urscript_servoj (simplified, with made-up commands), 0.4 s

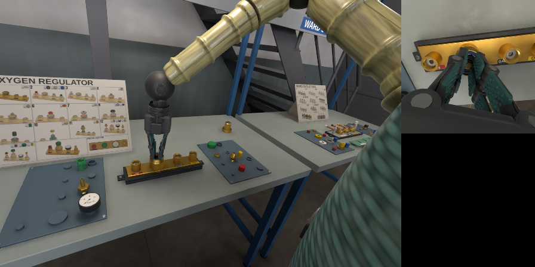R joints 124 14 41 109 -61 -47 102, 671 1 970, 0 1 -100, -56 -83 0, 13. Torso joints 700. Camera 181 255 1334, 66 -60 -45, -61 -78 14
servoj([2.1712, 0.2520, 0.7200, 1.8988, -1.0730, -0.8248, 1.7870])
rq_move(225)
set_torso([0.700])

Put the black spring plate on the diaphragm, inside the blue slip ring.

servoj([2.1670, 0.2548, 0.7251, 1.8979, -1.0773, -0.8292, 1.7820])
rq_move(188)
